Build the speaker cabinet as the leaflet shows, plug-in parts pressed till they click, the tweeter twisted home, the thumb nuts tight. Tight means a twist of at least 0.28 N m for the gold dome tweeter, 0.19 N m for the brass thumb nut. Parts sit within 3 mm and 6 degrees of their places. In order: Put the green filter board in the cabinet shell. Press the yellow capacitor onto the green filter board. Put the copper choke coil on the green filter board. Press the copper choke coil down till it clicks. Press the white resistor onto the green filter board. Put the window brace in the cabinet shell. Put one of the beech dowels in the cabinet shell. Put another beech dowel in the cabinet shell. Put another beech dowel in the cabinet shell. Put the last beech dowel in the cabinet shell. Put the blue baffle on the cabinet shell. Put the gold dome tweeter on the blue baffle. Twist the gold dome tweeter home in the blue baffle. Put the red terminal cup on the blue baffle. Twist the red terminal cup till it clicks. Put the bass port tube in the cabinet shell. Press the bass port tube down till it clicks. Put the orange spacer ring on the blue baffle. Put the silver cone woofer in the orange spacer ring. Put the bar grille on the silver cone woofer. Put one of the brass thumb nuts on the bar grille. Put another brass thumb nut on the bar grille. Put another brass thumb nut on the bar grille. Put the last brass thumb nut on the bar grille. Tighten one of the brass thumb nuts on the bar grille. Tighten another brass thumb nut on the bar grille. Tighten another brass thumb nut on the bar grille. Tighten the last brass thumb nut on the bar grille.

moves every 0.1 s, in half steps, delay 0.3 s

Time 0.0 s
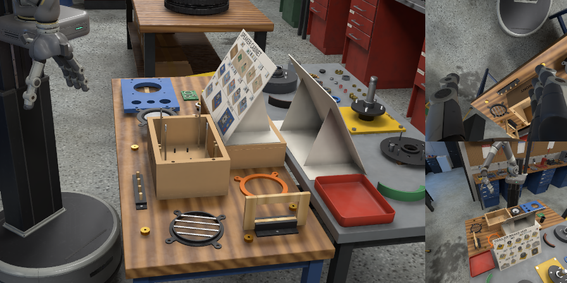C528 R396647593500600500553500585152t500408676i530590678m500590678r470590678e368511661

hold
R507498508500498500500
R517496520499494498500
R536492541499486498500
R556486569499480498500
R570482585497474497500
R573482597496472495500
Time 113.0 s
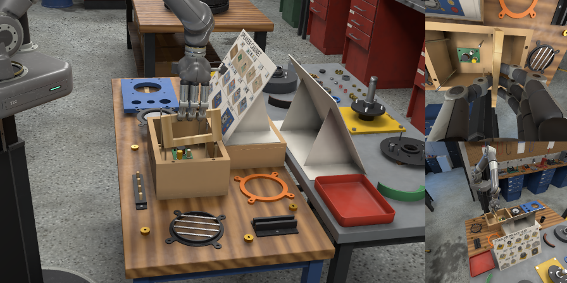C528 R492665607495599488520489403006t500483675i530512678m500512678r470512678e421531616

hold
hold
hold
hold
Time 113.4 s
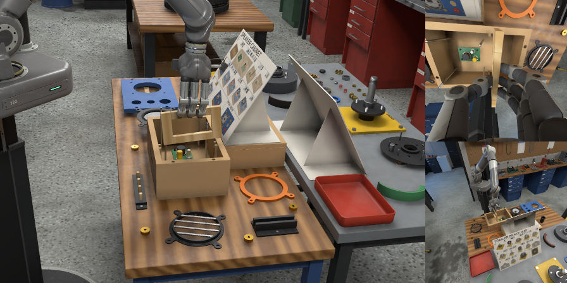C528 R492662607494599488521490403006t500483675i530512678m500512678r470512678e420530615

R500500500502500506500
R500500500503500510500
R501500498501500510500
R499500498500500508500
R498500499502500506500
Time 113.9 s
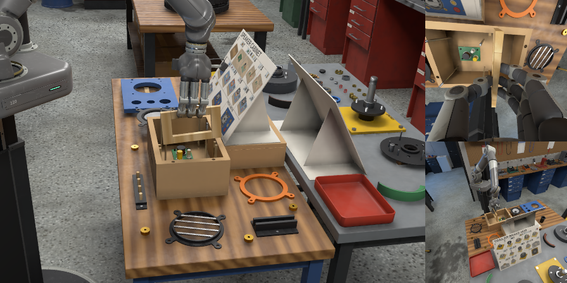C528 R492662607492599489521491403006t500483675i530512678m500512678r470512678e421531615

hold
hold
hold
hold
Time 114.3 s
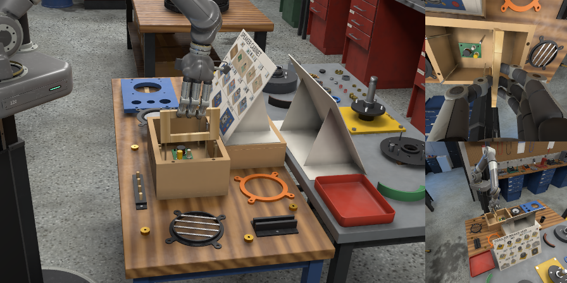C528 R492663607486598489521492403006t500483675i530512678m500512678r470512678e424533614

hold
hold
R499500502496500501500
R498500507492500500500
R498504513485500498500
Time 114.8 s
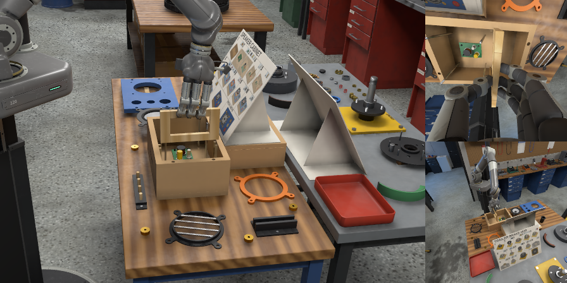C528 R492663607486598490521493403006t500483675i530512678m500512678r470512678e424533614

R497504518479500498500
R495506525474498497500
R494506523474498497500
R496506520476500497500
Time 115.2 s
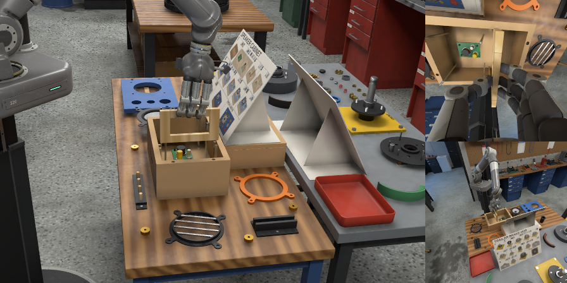C528 R492663608486598484521487403006t500483675i530512678m500512678r470512678e423535618

R498504513480500498500
R497504509487500500500
R499502504494500500500
R501502502
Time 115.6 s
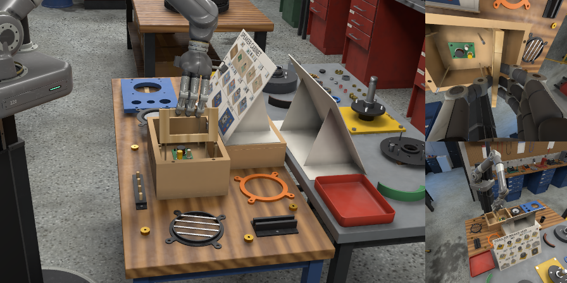C528 R491664613488593466521469407006t500483675i530512678m500512678r470512678e419542629

R500504500
R498506501
R500506500
R504502501
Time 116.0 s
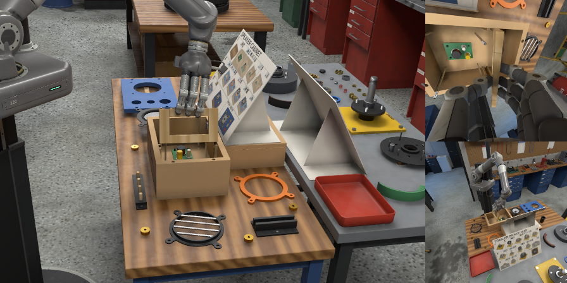C528 R491665614488591460521463410006t500483675i530512678m500512678r470512678e418545632

R508502500
R506504500499500498500
R500504500
R494504500501500498500
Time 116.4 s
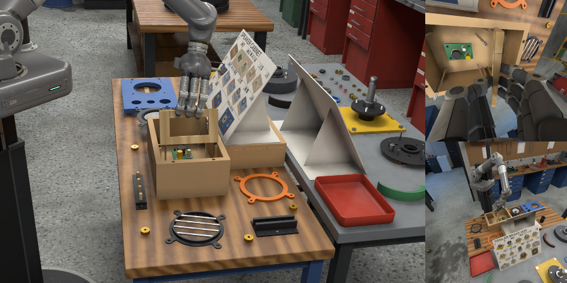C528 R491666614489591460521463410006t500483675i530512678m500512678r470512678e418546633

R495506497501500496500
R495506497501500498500
R498508499
R498508499
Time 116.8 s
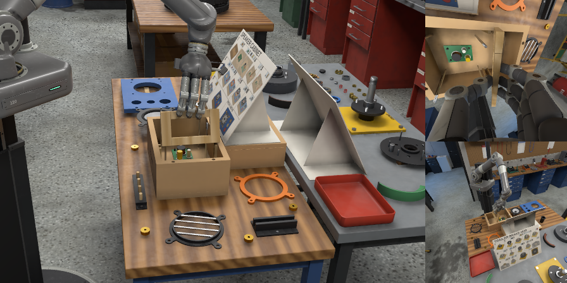C528 R491667614491591460520462410006t500483675i530512678m500512678r470512678e418546633

R498506501
R498502507
R498502509
R499504502503500503500
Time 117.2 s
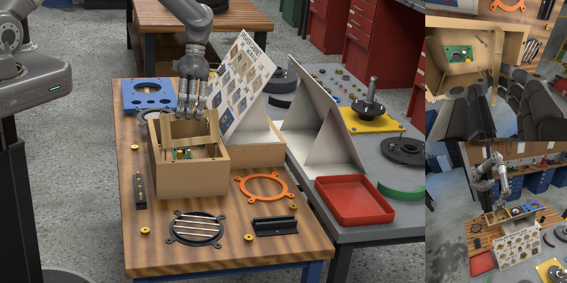C528 R490668614492592460520462409006t500483675i530512678m500512678r470512678e417546633

R501504496507500504500
R504502486514500504500
R504502480520498504500
R505502475525498507500e530472453
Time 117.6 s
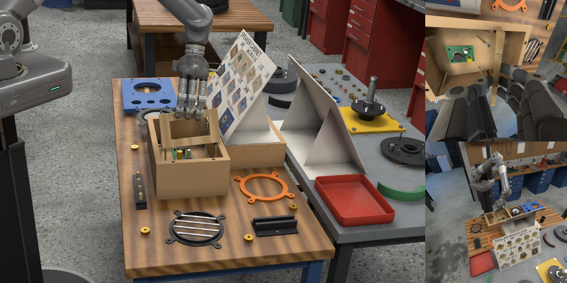C528 R490668615492592461519463409006t500483675i530513678m500512678r470512678e417546634

R506502473528500508500
R509502474525500507500
R508502477521500506500
R504502486514498504500
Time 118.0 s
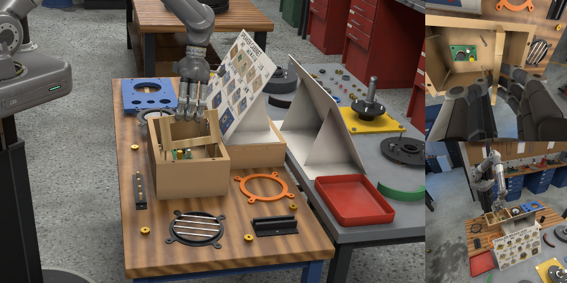C528 R490668612490596473521476405006t500483675i530513678m500512678r470512678e420540626

R502502493509498502500t500521490m500488495
R501502498505500503500
R502502499
hold
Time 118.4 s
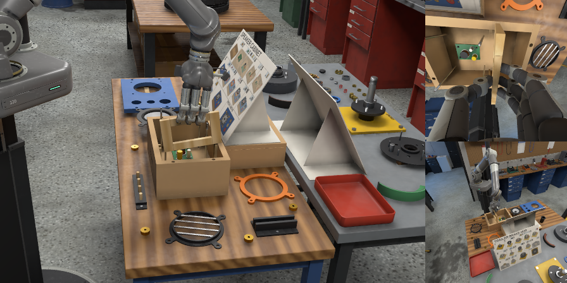C528 R492668607487598488521491403006t500483675i530513678m500512678r470512678e426536617

hold
hold
R501518498506498505500
R503536497509498508500
R505562496
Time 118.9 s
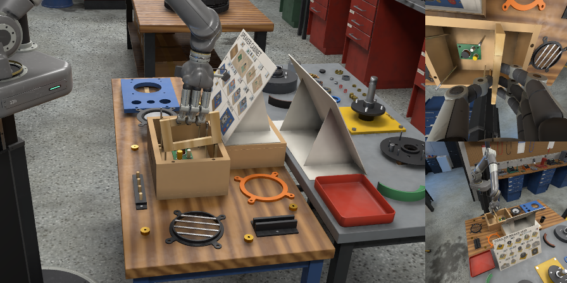C528 R492668607486599490521493403006t500483675i530513678m500512678r470512678e426536615

R504582499502500501500
R506582500i500494498m500487495r500487494
R510572497t500520491i500499500
R499552498t500514494r500485494
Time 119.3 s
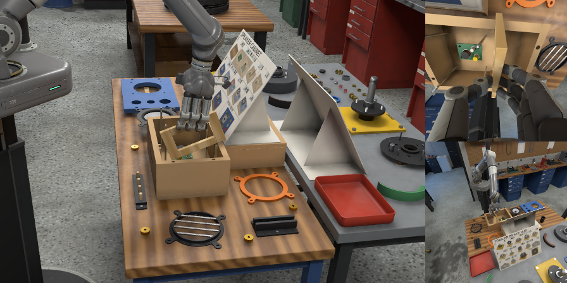C528 R491676607482598493522497403006t500483675i530508676m500513678r470512678e432540614

R496526501t500514493i500500501m500490496r500492497
R499512502
R499506504t500514493m500489496r500492497
hold
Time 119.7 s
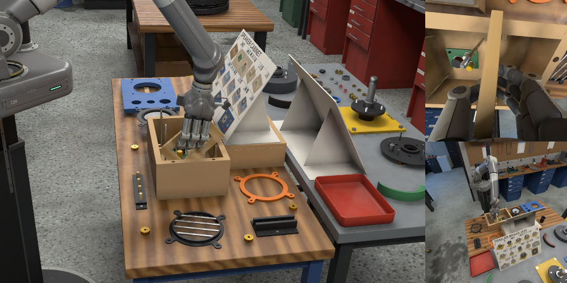C528 R492690606483598493523498403000t500492672i530499672m500509677r470507675e438549615

Rm500488496
Rt500510495i500501502m500491497r500494498
Rt500503498i500500501m500497499r500498499
Rt500499500i500501500m500501500r500501500
Rt500498500i500502500m500502500r500502500
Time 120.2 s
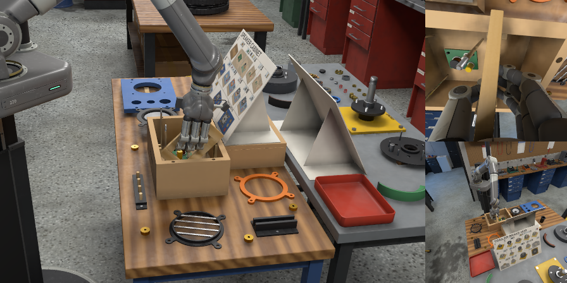C528 R492692606484598494522497403000t500493672i530498672m500511677r470507676e438549615

Rt500497500i500504500m500503500r500503500
Rt500496500i500505501m500504500r500503500
Rt500488501i500520504m500509500r500513500
Rt500487503i500527507m500509501r500516501
Rt500488503i500531507r500512501
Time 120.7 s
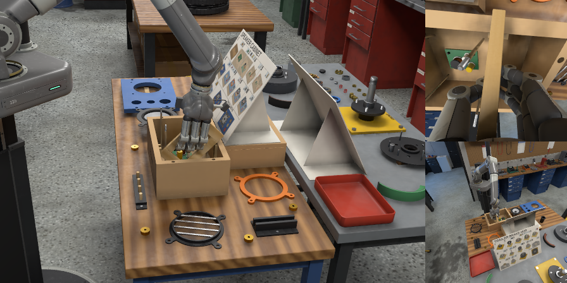C528 R492692607483598494522498403000t500490672i530500671m500513677r470510677e438550616

Ri500529507r500505501
R503500497t500496501i500512503m500502500r500500501
R502482499i500497501
R500466500i500491500
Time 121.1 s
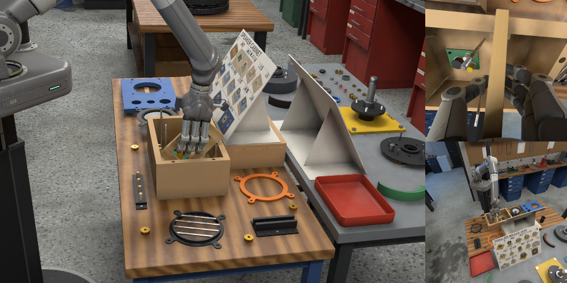C528 R491692607484598494522498403019t500479674i530519676m500521678r470524677e438549616

R498466499t500499500
R499474498i500496499
R500484500
R500492500
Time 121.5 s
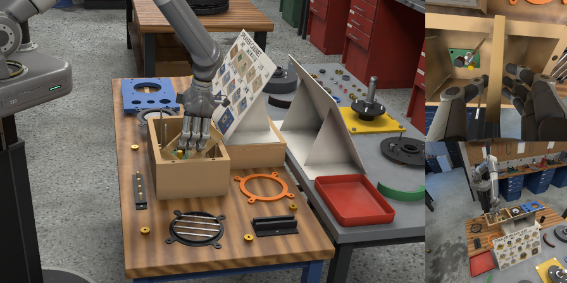C528 R492688607483598494522498403025t500475675i530526679m500523678r470524678e437547615

R500496500
hold
hold
hold
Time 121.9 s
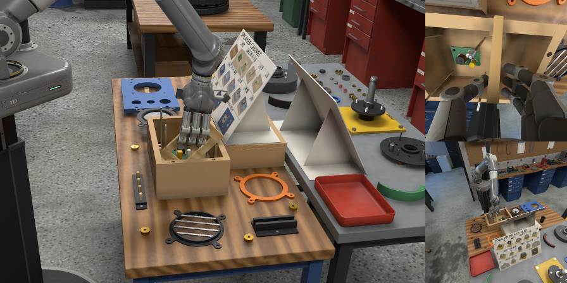C528 R492685607483598494522498402025t500475675i530523678m500523678r470524678e435545615

hold
R498500499501500496500t500497500i500502500m500502500r500502500
R494498500502500487500
R490498501503500474500m500502500
R485498500504500463500
R484496501502502460500e452454500
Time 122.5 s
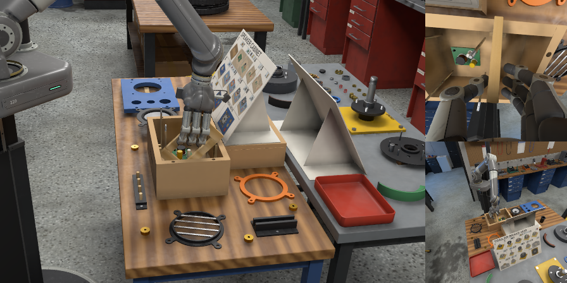C528 R492685607484599494522498402026t500474675i530524678m500524678r470524678e435544615

R485496498502502460500e462458491
R487498498504502463500e482462468
R486500496502502466500
R488500493501502468500
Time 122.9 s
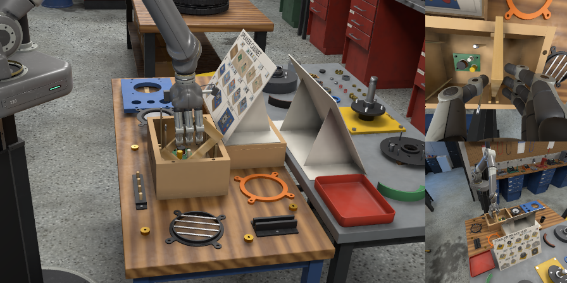C528 R490684607509600497521495402030t500472676i530525678m500525678r470525678e426535614

R489498497500502466500e529484424
R491498498504502463500e529500450
R490498503505502463500e523512487
R489498505504502465500e520522511
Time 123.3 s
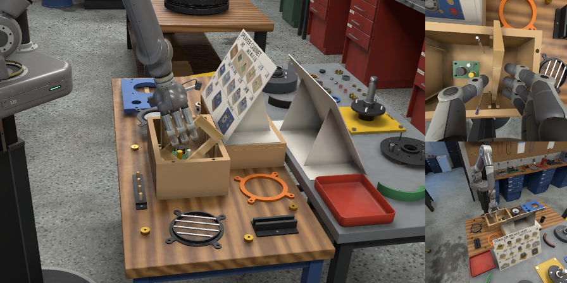C528 R487684606534594498517491402030t500472676i530525678m500525678r470526678e426527603

R490500503503502468500
R494502500503502476500
R498500499502502487500
R500500500500500494500
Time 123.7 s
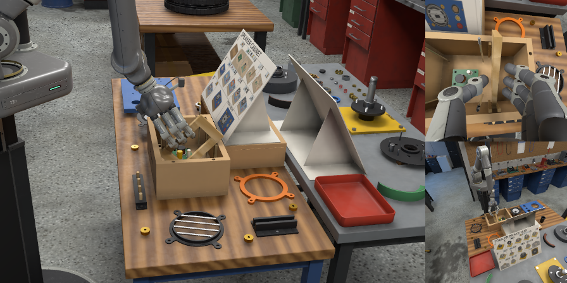C528 R486683606555583499514490401030t500472676i530525678m500525678r470526678e431529598

hold
R499500498499500498500
R499500498
hold
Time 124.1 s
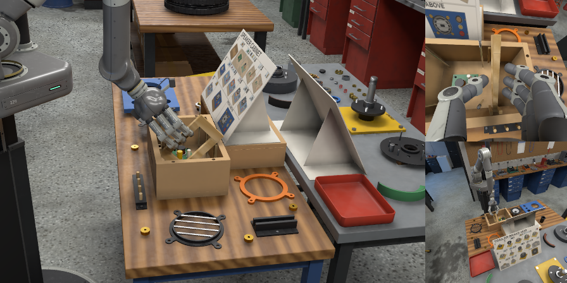C528 R485683607567574500511490401030t500472676i530525678m500525678r470526678e434533601

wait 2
R501500498t500504500i500495500m500495500r500494500
R501500496
Rt500504500m500495500r500494500
Rt500504500i500495500m500495500r500494500
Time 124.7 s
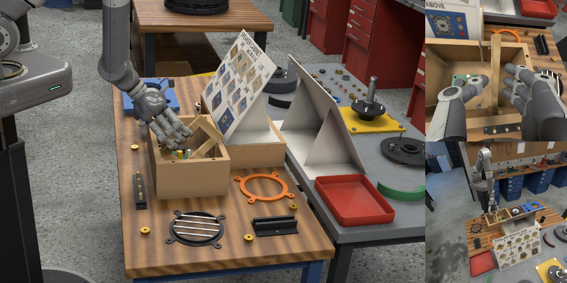C528 R485683607568574500511490401030t500472676i530525678m500525678r470526678e434533601

Rt500504500i500495500m500495500r500494500
Rt500504500i500495500m500495500r500494499
Rt500504500i500495500m500495500r500494499
Rt500504500i500495500m500495500r500494500
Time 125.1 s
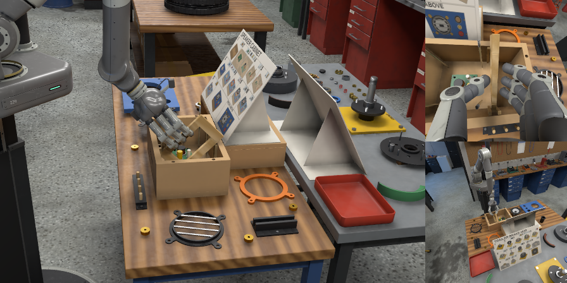C528 R485683606568574500510490401021t500476675i530520678m500520678r470519678e434534601

Rt500504500i500495500m500495500
Rt500499500i500495500m500495500r500501500
Rt500501500i500499500m500499500r500498499
Rt500509497i500496498m500496498r500494497
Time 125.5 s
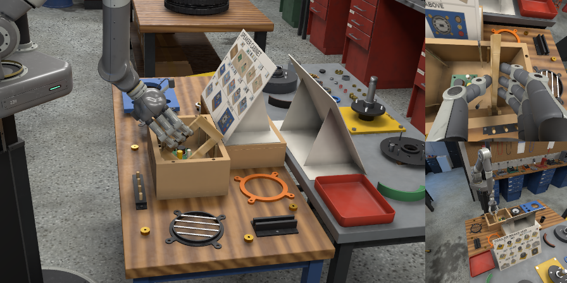C528 R485683606568574500511490401012t500480676i530515678m500515678r470513678e434534601

Rt500519492i500493496m500492496r500489496
Rt500525489i500489495m500488495r500486495
R500500500t500523489
Rm500488495
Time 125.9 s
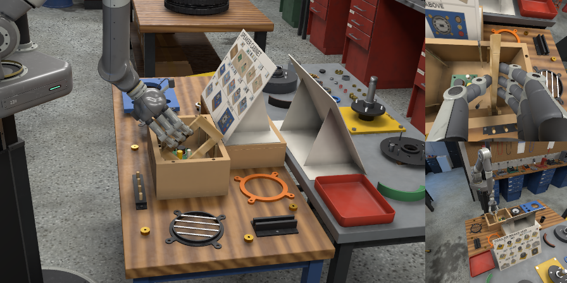C528 R485683606568574500511490401008t500480676i530512678m500512678r470512678e434533601

hold
R502492501501500502500
R504484501499500504500
R508478500498500509500
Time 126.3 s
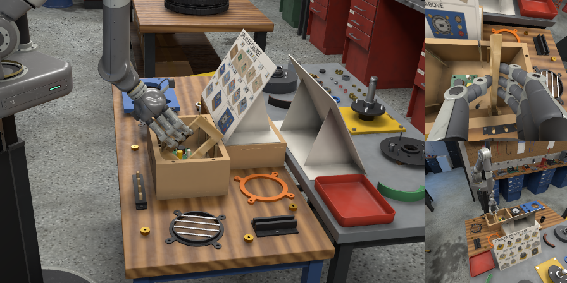C528 R485683606568574500511490401006t500482675i530511678m500511678r470511678e434534601

R509478502498500513500
R509476502496502516500
R504478501496502520500
R498482499495500525500
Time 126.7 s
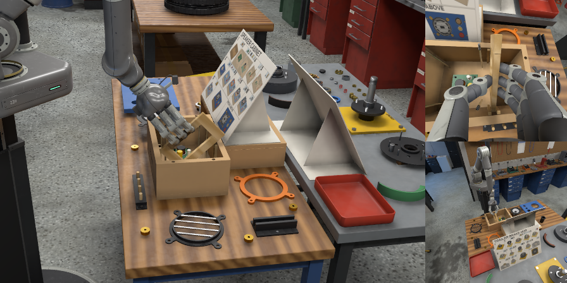C528 R486680606564577499511489401006t500482675i530512678m500511678r470511678e431530599

R498482499495500525500
R498486499496500520500
R499488502498500515500
R498494501498500513500
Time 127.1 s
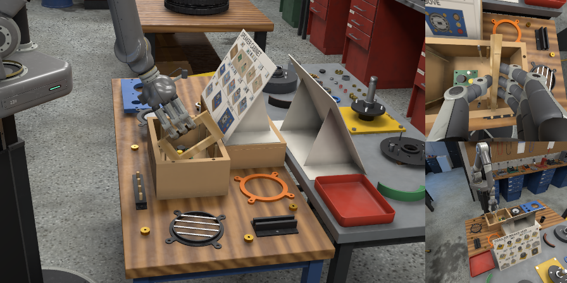C528 R486676606551586496513488402006t500482675i530512678m500511678r470511678e423523598

R499494498497500511500
R502490501497500511500
R503484503496500516500
R505480503497500518500r500486494
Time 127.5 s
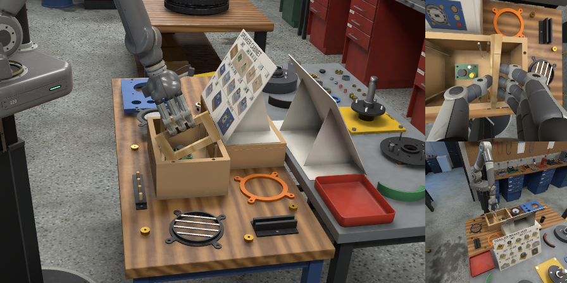C528 R486674606540592494515488402006t500482675i530512678m500511678r470511678e415522607

R507478502496500520500
R510476499495502525500
R513476500493502525500
R513478502495500525500
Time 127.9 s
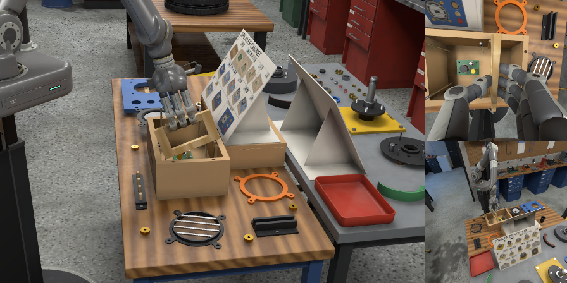C528 R487670607529596492517487402006t500482675i530511677m500511678r470511679e406527623

R515480502496500522500
R516482499498502520500
R512486498496502516500
R508488500497500511500
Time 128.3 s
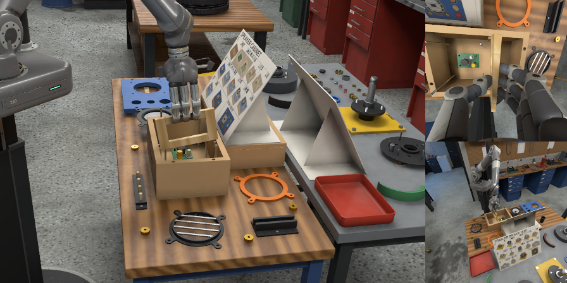C528 R489665607511599488519486403006t500482675i530511677m500511678r470511678e406533630

R504494501
R502496499501500502500
R500498500
hold
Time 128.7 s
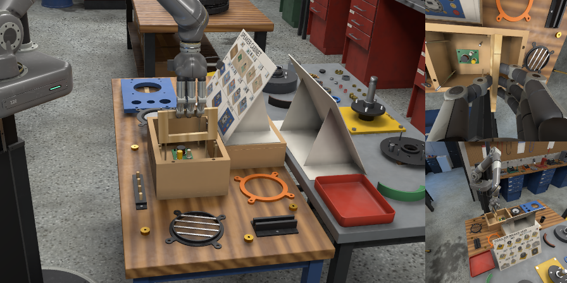C528 R491662607500599486520486403006t500482675i530511678m500511678r470511678e411537630

hold
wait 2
R499500504496500501500
R498500509490500501500
R498504515483498499500
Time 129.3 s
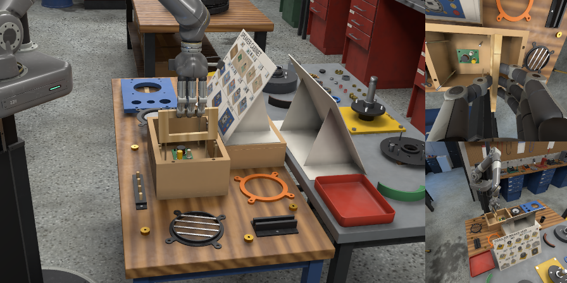C528 R491662607500599486520486403006t500482675i530511678m500511678r470511678e412537630

R498506520477498499500e481536539
R498506520475500501500e488532531
R499504519479500500500e494524521
R500504513485498500500e497514511
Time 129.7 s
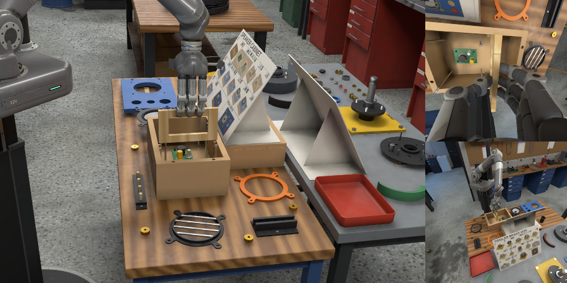C528 R491663610500597477521477405006t500482675i530511678m500511678r470511678e410540634

R498502507492498500500e501506504
R499504502496500499500e506500498
R500506500e508496493
R500504500e508494491
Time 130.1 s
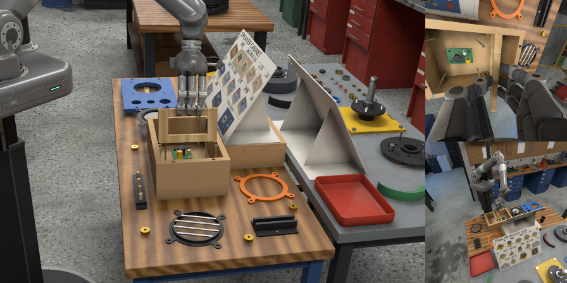C528 R491664613500593463521464409006t500482675i530511678m500511678r470511678e408546639

R500504500e508494491
R502502499
R504500501
R502500499
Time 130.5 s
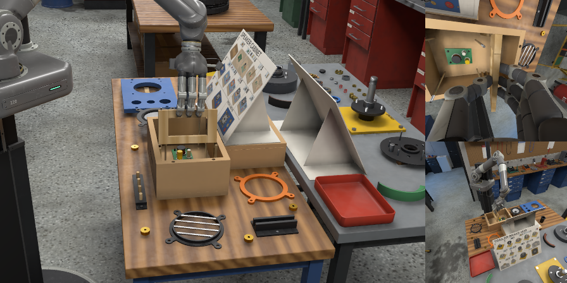C528 R491665613500593462521463410006t500482675i530511678m500511678r470511678e409545638

R498502499501500498500
R496502499501500496500
R496502499501500496500e496488493
R496504499e505488488
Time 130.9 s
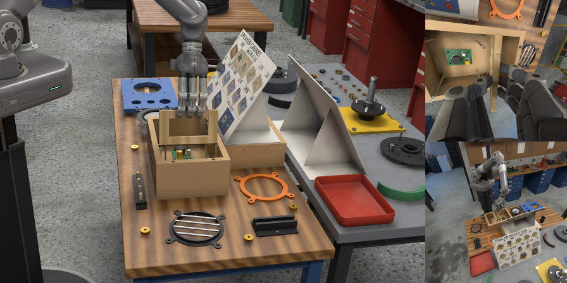C528 R492666613500593462521463409006t500482675i530511678m500511678r470511678e410545637

R499506498e507492489
hold
R498500501
R499500502
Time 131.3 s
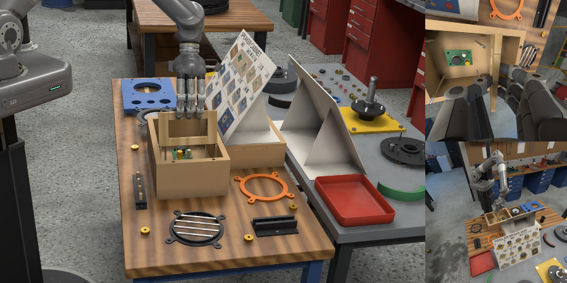C528 R491667613502593463520463409006t500482675i530511678m500511678r470511678e410543636

R499500502
R500500500502500499500
R501502496506500500500
R502502487511500503500
